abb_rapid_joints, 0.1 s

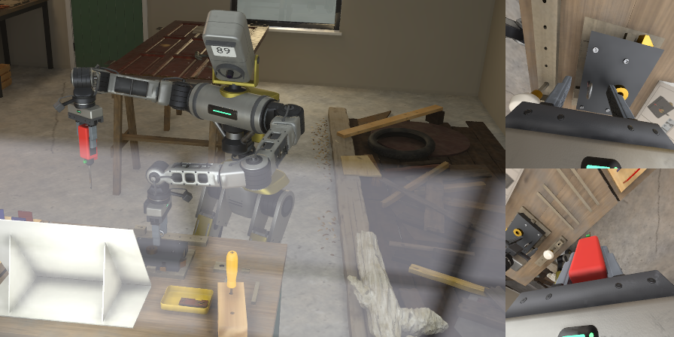R joints 106 54 -85 95 -79 106 46, 448 -280 305, 0 0 -100, -5 -100 0, 42. L joints 77 15 -91 84 78 -84 4, 453 16 70, 0 0 -100, 91 42 0, 66. Torso joints 402. Base. Camera 1733 1149 1027, -78 -49 -39, -55 84 3
T_ROB_R: MoveAbsJ [105.6,54.2,-85.3,94.8,-78.9,106.4,45.7], vmax, fine, tool0;
T_ROB_R: g_MoveTo 41.9;
T_ROB_L: MoveAbsJ [77.3,14.7,-91.0,83.6,78.5,-84.3,4.2], vmax, fine, tool0;
T_ROB_L: g_MoveTo 66.0;
Set_torso [402.2];
Set_base [0.0,0.0,0.0];

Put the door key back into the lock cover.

T_ROB_R: MoveAbsJ [105.7,54.2,-85.2,94.9,-78.8,106.5,45.8], vmax, fine, tool0;
T_ROB_R: g_MoveTo 31.6;
T_ROB_L: MoveAbsJ [78.0,14.8,-90.5,84.2,79.0,-85.1,4.4], vmax, fine, tool0;
